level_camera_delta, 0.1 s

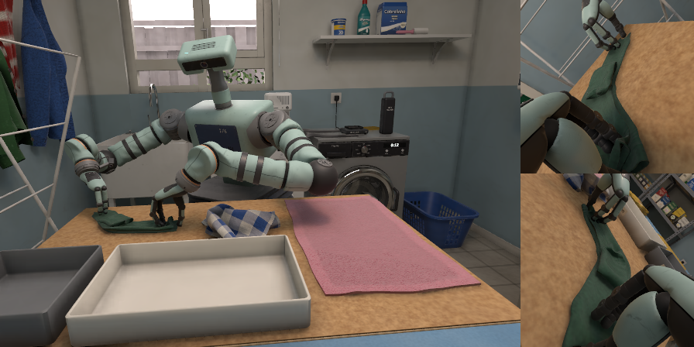R -460 325 866, 7 99 -9, 60 -11 -79, 26, tips 12 6 105, 18 44 106, 3 45 106. L -250 326 772, -11 99 -1, 99 11 5, 29, tips 12 -6 104, 18 -47 106, 4 -47 106. Base. Camera 1161, -1 25 97, 100 2 0

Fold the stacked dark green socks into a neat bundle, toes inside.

R500502498497500498482t501504500i500494498m500494500 L498506499500500502482t501495500i500508498m500506500 B500500500
